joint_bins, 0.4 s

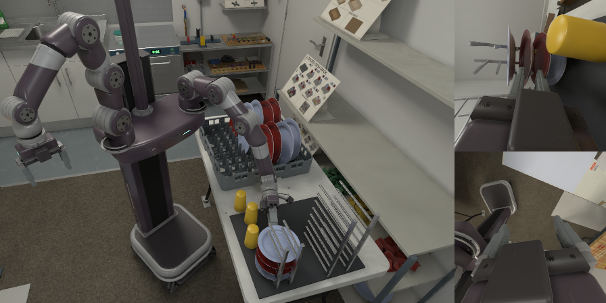R joints 75 -6 10 124 0 52 -75, 128 -446 439, 0 -1 -100, 0 -100 1, 94. L joints 7 81 32 44 -59 -62 -70, 636 87 123, 69 -68 -25, -18 17 -97, 25. Torso joints 804. Base. Camera 955 -538 1083, -52 56 -65, 72 70 3

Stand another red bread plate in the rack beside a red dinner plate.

128 128 128 128 128 128 128 255 123 137 120 119 130 133 134 67 128 128 128 128
